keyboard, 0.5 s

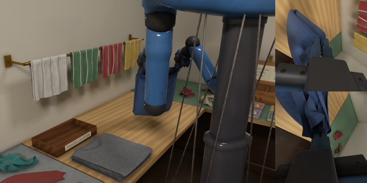R 236 374 1486, -24 77 60, -29 -64 71, 4. L 26 374 1400, -25 76 59, -30 -64 70, 8. Base. Camera 769, 1 33 94, 100 -2 0

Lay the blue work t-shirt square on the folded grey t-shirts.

R> x4 L> x1 B -31 5 5.1
